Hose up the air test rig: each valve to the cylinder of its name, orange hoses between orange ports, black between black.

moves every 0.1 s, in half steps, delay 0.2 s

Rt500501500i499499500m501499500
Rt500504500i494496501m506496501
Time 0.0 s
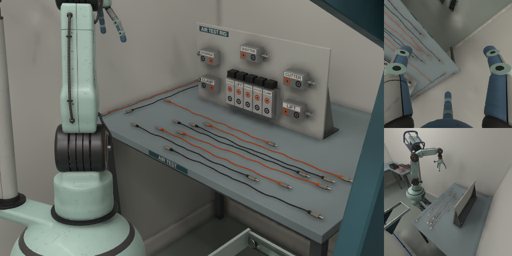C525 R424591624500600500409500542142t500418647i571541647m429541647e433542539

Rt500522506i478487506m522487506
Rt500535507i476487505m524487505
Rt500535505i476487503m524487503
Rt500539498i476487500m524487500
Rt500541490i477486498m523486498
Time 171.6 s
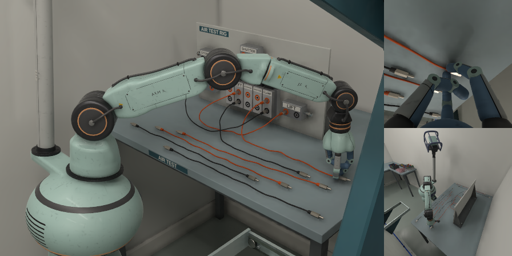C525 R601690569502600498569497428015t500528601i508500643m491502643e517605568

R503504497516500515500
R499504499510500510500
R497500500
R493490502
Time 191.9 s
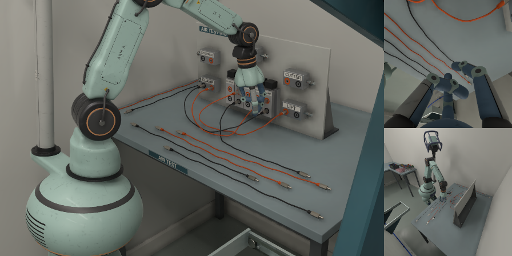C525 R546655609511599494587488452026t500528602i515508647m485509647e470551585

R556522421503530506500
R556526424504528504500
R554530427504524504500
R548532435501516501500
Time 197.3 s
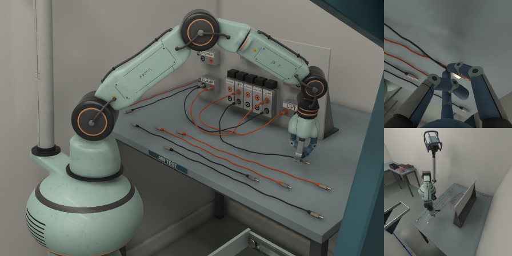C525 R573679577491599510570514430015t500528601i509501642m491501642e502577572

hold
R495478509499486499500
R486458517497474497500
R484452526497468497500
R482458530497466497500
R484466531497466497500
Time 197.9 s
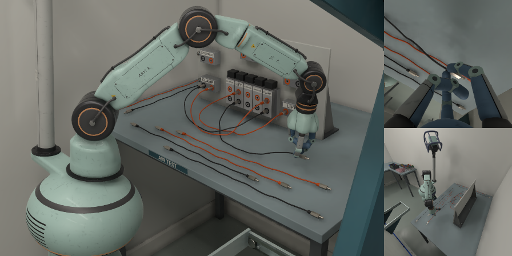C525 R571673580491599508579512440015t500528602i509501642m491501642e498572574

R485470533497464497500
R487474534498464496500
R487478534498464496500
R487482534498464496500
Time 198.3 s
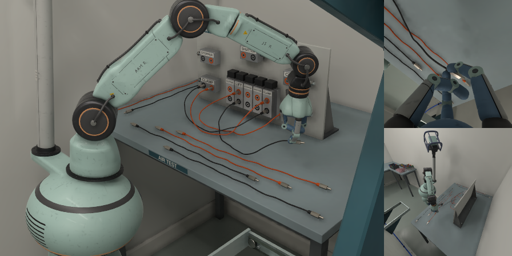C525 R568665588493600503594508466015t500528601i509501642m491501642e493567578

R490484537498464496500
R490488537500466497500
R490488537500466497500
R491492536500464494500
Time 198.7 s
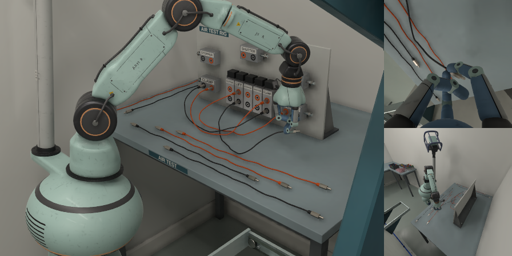C525 R565661594495600501599505489015t500528601i509501642m491501642e489564582

R492494537500464494500
R495494540501464496500
R497498541501464496500
R498502540501466496500
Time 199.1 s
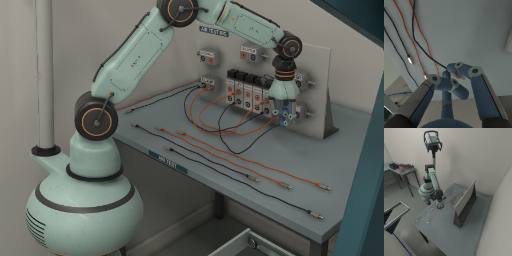C525 R563660603499600500599501517015t500528601i509501642m491501642e486563585

R500504541501466496500
R502506541503466494500
R505510544504464496500
R508514546503464497500
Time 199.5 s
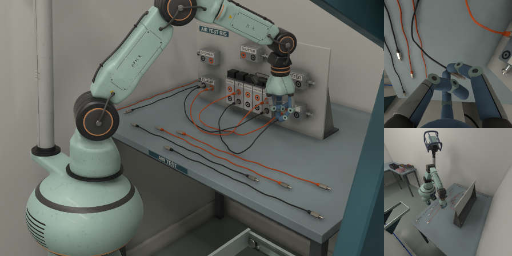C525 R563660612502600501590498543015t500528601i509501642m491501642e486563588

R514518549503466497500
R521526550503472497500
R525530549503480497500
R525530540
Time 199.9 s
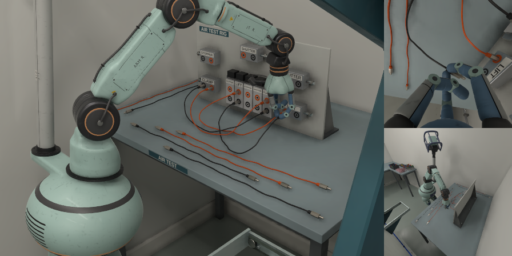C525 R566664622504600504576495565015t500528602i509501642m491501642e489568592

R522526532501498499500
R517522522
R513516512
R509508505
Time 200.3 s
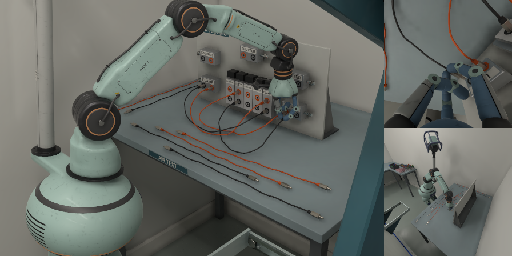C525 R571670631504600505571493570015t500528601i509501642m491501642e494576596

hold
hold
hold
hold
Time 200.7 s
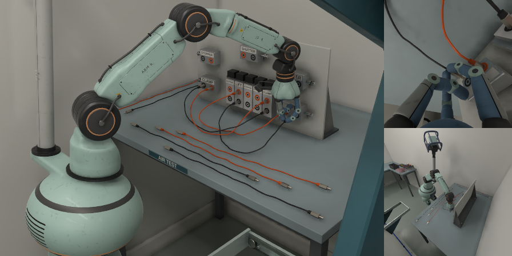C525 R572672632505600505572493570015t500528601i509501642m491501642e495577597

hold
R504498504501500499500t500500498
R510498507501502496500t500500499
R511500505
R510504504t500500501
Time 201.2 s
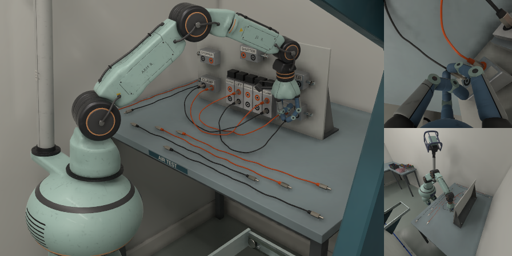C525 R573671633506600506572491569015t500528600i509501642m491501642e495577597

R509506503
R507506501t500500502
R507506501
R507506501
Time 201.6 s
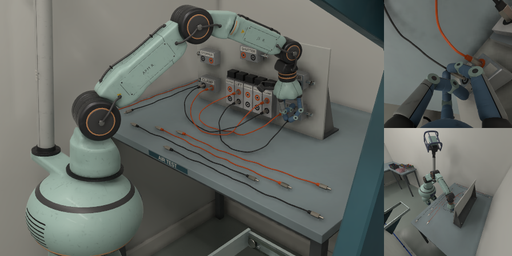C525 R575672633507600506572491569015t500528601i509501642m491501642e497579597

R507504501
R506502503
R504498504501500499500
R503496506503500497500
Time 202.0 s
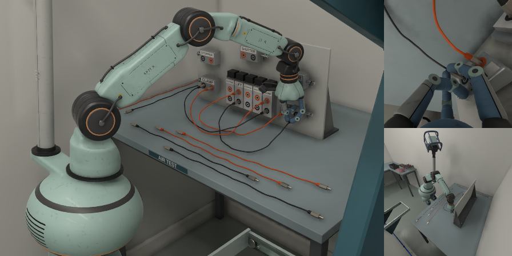C525 R577673634507600506572491569015t500528602i509501642m491501642e498581598

R503494506506500494500
R502492504510500490500
R503488503511500488500
R503488503510500490500
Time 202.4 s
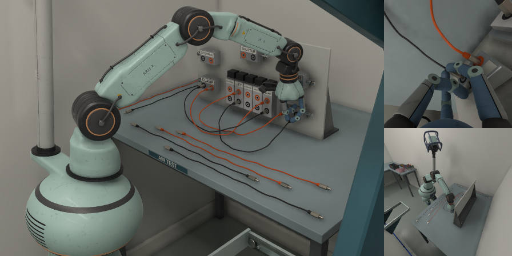C525 R577672635511599510572486568015t500528602i509499642m491498642e496578597

R503490503510500490500
R501490501510498490500
hold
R503496503503500497500
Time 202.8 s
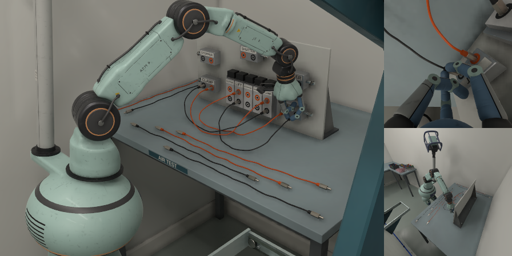C525 R577670635518597517570476567016t500528603i509497642m491497642e493573595

hold
hold
hold
R502500504507500493500
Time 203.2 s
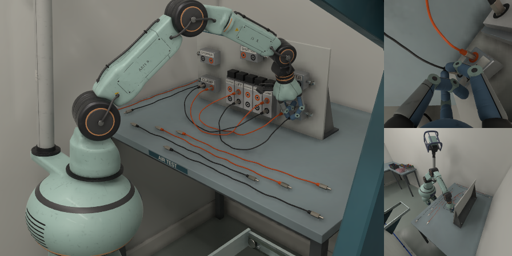C525 R577670635519597518570474567016t500528602i509498642m491498642e493573594

R503500506512500487500
R503498506515500484500
R506500506515500484500
R507500507511500486500
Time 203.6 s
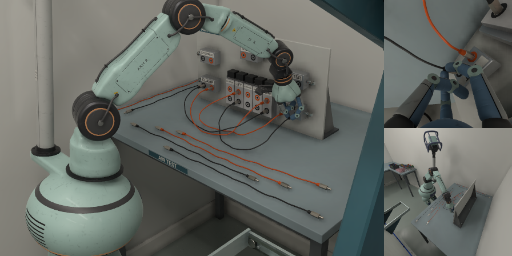C525 R577670635525594525567465565016t500528602i509497641m491496641e490570593

R510498510507500490500t500500498
R512496511506500494500t500499497i488505496m512505496
R512498511504500496500
Rm511507497
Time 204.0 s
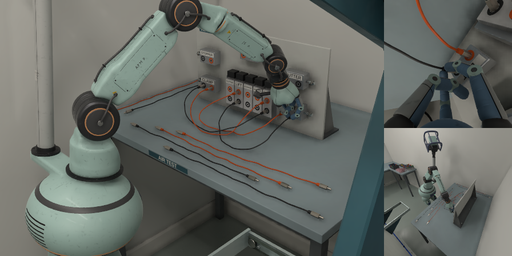C525 R578670636531590530565457562017t500528601i510495640m491494640e489568592

Ri489508497m509507498
hold
R510498507
hold
R504498504500500500500
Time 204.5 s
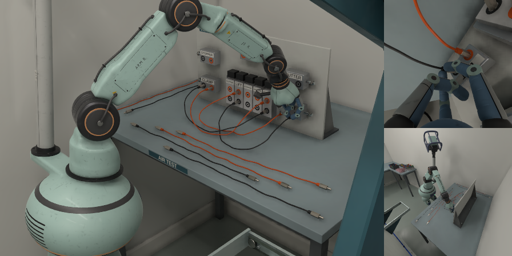C525 R578670636532590531564456562018t500527599i509494640m490493640e489568592

R500500500
R496500496499500501500
R494500494497500503500
R493500493497500503500
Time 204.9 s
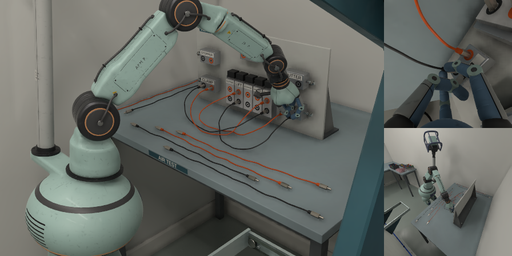C525 R578670636531590530565457563016t500527600i509496641m490496641e489568592

R491500492497500503500
hold
hold
hold
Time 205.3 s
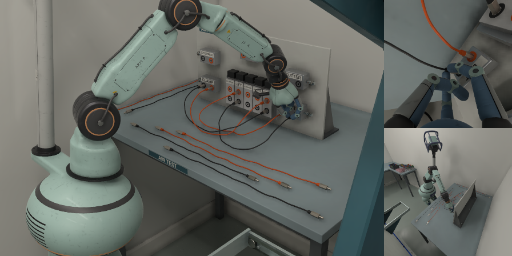C525 R576670634529591528566459563015t500527599i509503643m490502643e489567592

hold
Rt500501503i507504499m493504499
hold
Rt500500499i507504499m493504499
Ri507504502m493505502
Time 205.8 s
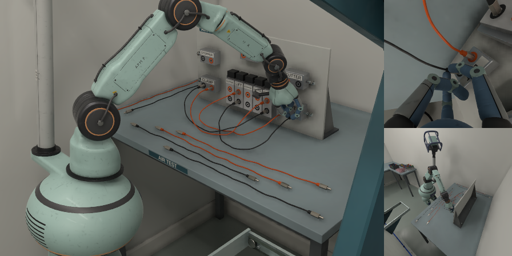C525 R576670634529591528566459563021t500528602i512505641m487505642e489567592

Ri502502503m498503503
Ri498501503m502501503
Rt500500501
Ri498500502m503500502
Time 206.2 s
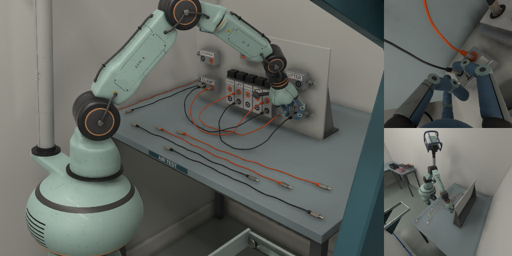C525 R576670634529591528566459563028t500527599i517509644m482509645e488567592

Rt500501502
hold
Rt500501502
Rt500500501
hold
R497504494501500499500
R493508490503500497500
